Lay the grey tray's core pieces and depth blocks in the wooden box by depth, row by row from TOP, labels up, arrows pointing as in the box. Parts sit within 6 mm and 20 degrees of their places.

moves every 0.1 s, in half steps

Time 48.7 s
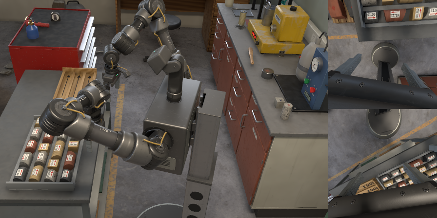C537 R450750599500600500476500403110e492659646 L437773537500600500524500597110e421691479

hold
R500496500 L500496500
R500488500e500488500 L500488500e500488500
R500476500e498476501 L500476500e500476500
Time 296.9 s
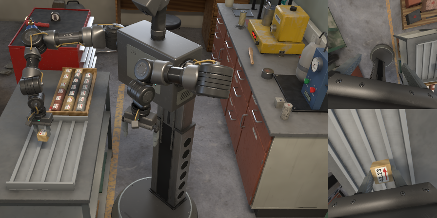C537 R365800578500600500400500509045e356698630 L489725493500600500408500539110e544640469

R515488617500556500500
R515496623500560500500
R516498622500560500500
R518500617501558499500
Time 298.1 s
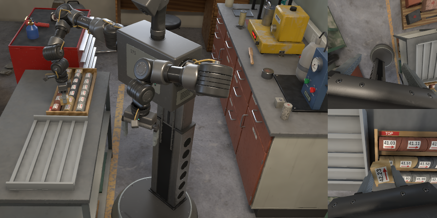C537 R375799651500600500477500597045e381696703 L489725493500600500408500539110e545640469

R516500619500558500500
R518500620501558501500
R516500619501558501500e606488570
R516500619501560499500e602490560
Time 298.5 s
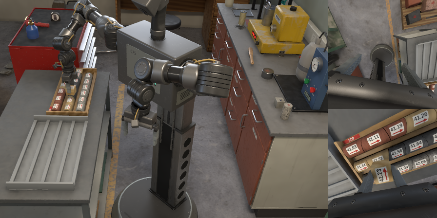C537 R379799676499600500517500598045e403694720 L489725494500600500408500539110e545640469

R516500619500560500500e599490551
R517500619500558500500e589490539
R515500620501558501500e583492530
R515500620500558500500e572496522
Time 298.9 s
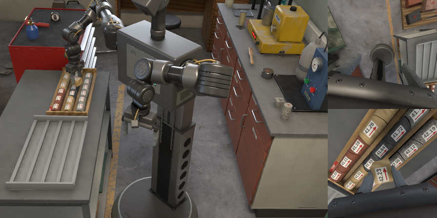C537 R382799700500600500556500583045e422692728 L489725494500600500408500539110e545640469

R516500619500558500500e565496517
R518498620500560500500e554496512
R516498619503558500500e544500510
R516500622503558500500e535510507
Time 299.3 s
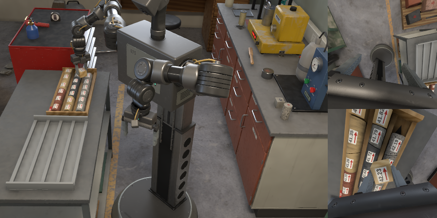C537 R385799725500600500585500552045e433691731 L489725494500600500408500539110e544640469

R515504617501558499500
R515506615500558500500
R515512606501552501500
R512520581501538501500
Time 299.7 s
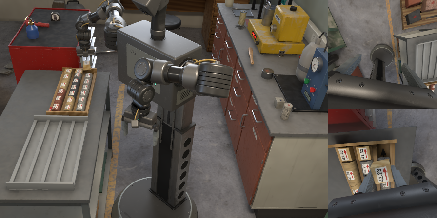C537 R388800748500600500599500515045e436695731 L489725494500600500408500539110e544640469

R507524550501524499500
R501518524501512499500
hold
hold
